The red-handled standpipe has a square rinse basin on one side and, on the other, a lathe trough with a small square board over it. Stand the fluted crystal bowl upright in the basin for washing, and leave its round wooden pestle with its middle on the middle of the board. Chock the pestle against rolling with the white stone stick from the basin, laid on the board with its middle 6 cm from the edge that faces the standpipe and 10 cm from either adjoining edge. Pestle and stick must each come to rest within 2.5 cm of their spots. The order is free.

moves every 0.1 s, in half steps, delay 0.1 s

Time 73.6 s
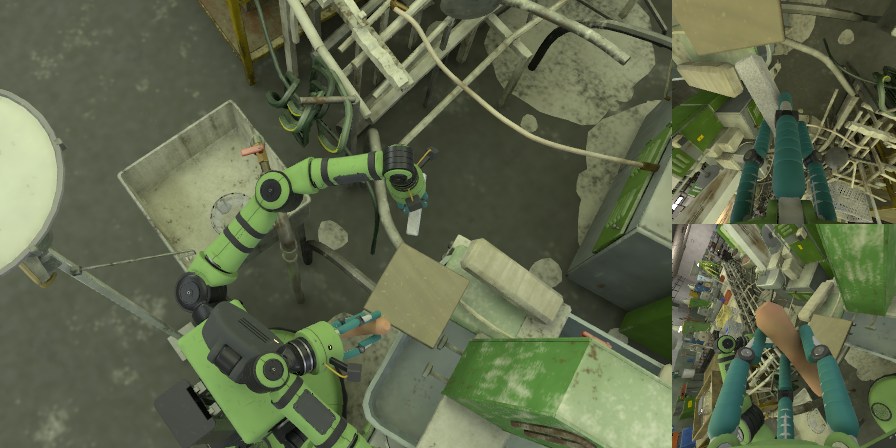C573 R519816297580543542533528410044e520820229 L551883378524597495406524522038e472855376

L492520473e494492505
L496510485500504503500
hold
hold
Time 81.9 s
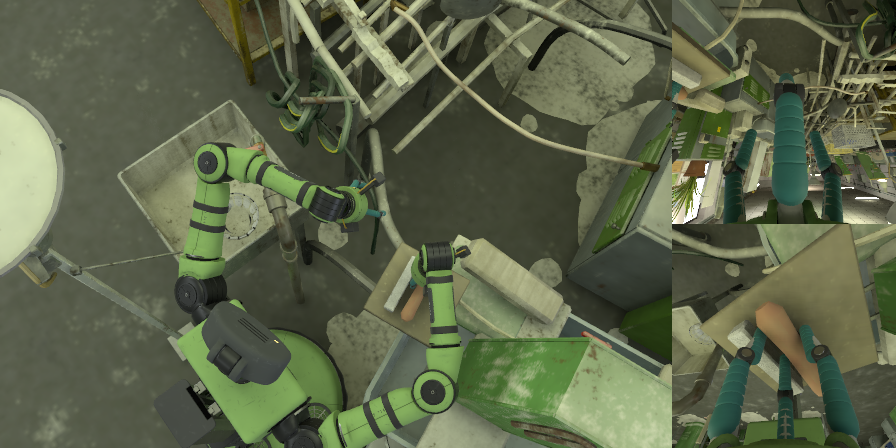C573 R558909337500600500586500449044e556863269 L523888379541587528417523551082e438854393

R500514500
R500514500
R500514500
R500500500
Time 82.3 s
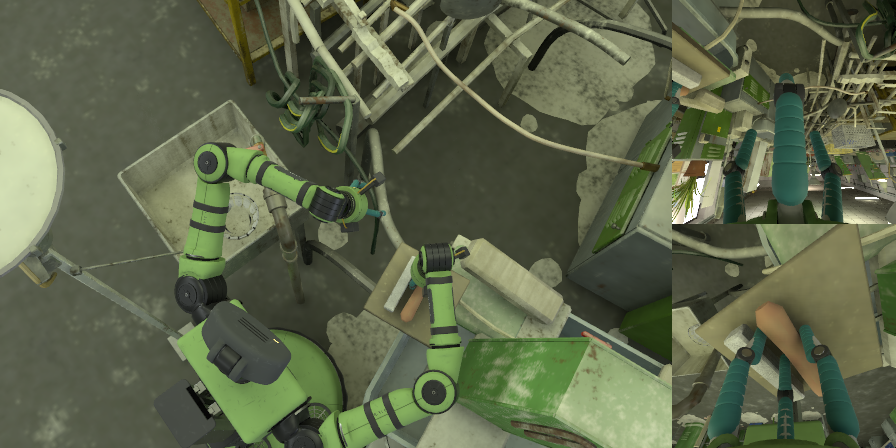C573 R558911337500600500586500449044e557865268 L523888379541587528417523551082e438854393

hold
hold
hold
hold
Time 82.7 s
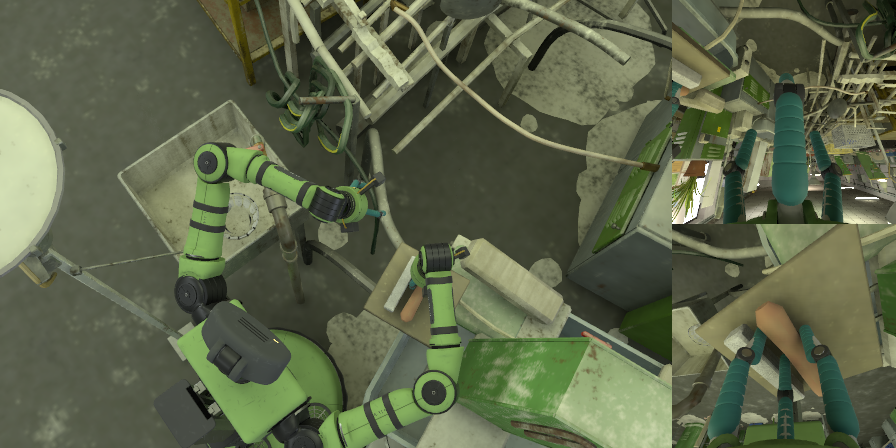C573 R558911337500600500586500449044e557865268 L523888379541587528417523551082e438854393

hold
R500500500500500500515
R497500500500500500512
R497498500
hold
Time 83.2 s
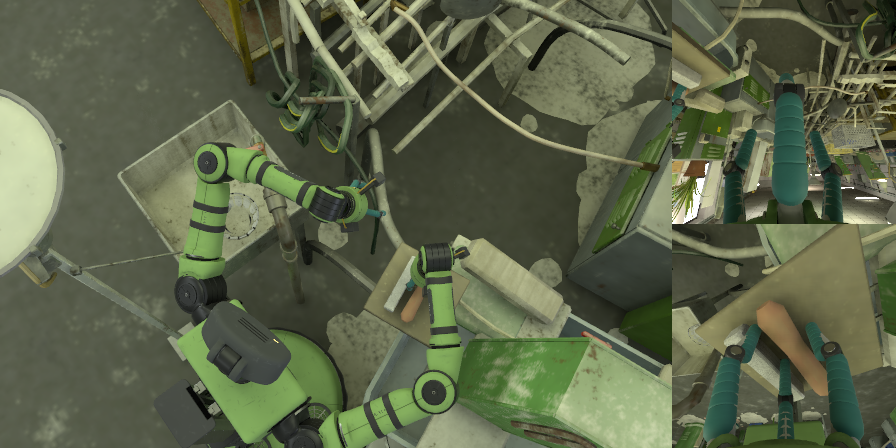C573 R558911337500600500586500449056e557865268 L523888379541587528417523551082e438854393

R498494501
R498478501
R498454501
R497430493503500497500
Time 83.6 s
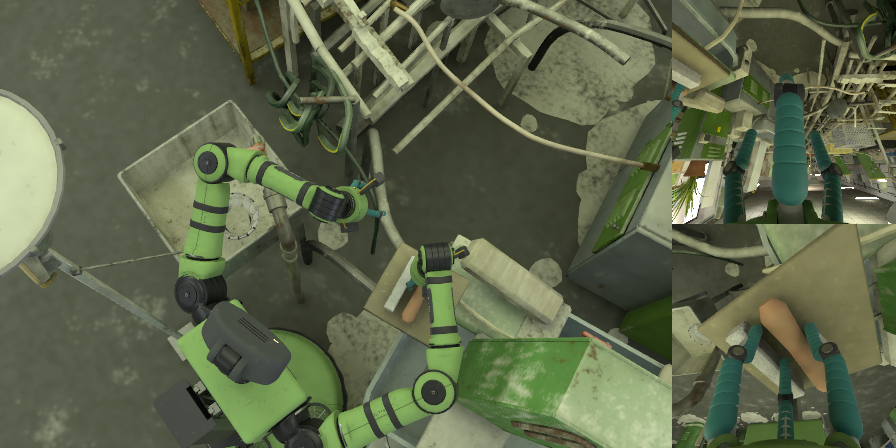C573 R558908338500600500586500449056e556863269 L523888379541587528417523551082e438854393

R491418482508500494509
R480416459517500489500
R472420440524500486511
R468432425530500483500
